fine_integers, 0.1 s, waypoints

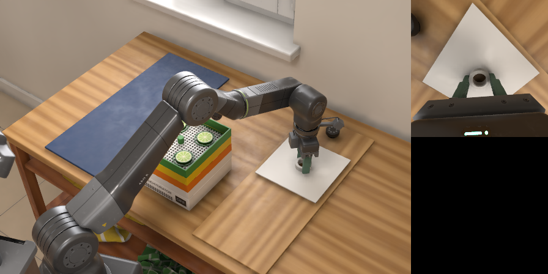R 593 -467 32, 0 0 -100, -91 -41 0, 46. Base. Camera -714 -622 1352, 69 24 -68, 28 -96 -4
59292,-46684,3174,-26366,17032,39,4617,0,0,0

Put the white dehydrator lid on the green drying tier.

59292,-46684,6174,-26368,17087,77,4171,-13,-24,1
